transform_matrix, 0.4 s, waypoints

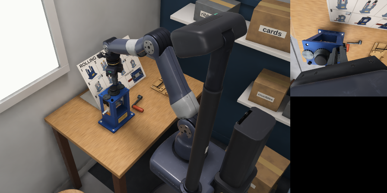R 583 -16 230, 0 0 -100, 48 -88 -1, 11. Base. Camera -315 681 1171, 51 -52 -68, -72 -69 0
matrix: 0.875 0.484 -0.003 0.583 0.484 -0.875 0.005 -0.016 0.000 -0.005 -1.000 0.230; gripper: 0.011
base: 0.000 0.000 0.000

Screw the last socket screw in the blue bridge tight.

matrix: 0.864 0.503 0.001 0.584 0.503 -0.864 -0.001 -0.017 0.000 0.001 -1.000 0.229; gripper: 0.026
